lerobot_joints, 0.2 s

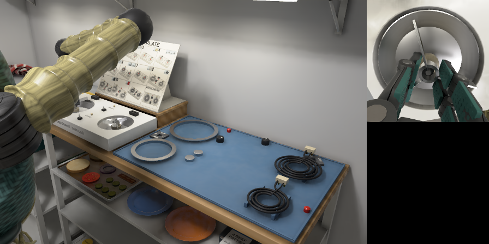R joints 108 -9 74 88 -71 -73 121, 583 356 947, -1 0 -100, -51 -86 0, 29. Torso joints 614. Base. Camera -146 -884 1444, 71 58 -41, 63 -77 0
{"j1.pos": 107.7, "j2.pos": -8.7, "j3.pos": 74.1, "j4.pos": 87.7, "j5.pos": -70.6, "j6.pos": -72.7, "j7.pos": 121.4, "grip.pos": 26, "t1.pos": 614.4, "forward.pos": 0.0, "left.pos": 0.0, "turn_left.pos": 0.0}

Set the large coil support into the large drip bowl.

{"j1.pos": 107.3, "j2.pos": -8.9, "j3.pos": 73.7, "j4.pos": 87.7, "j5.pos": -71.0, "j6.pos": -72.3, "j7.pos": 121.5, "grip.pos": 0, "t1.pos": 614.5, "forward.pos": 0.1, "left.pos": 0.0, "turn_left.pos": 0.0}
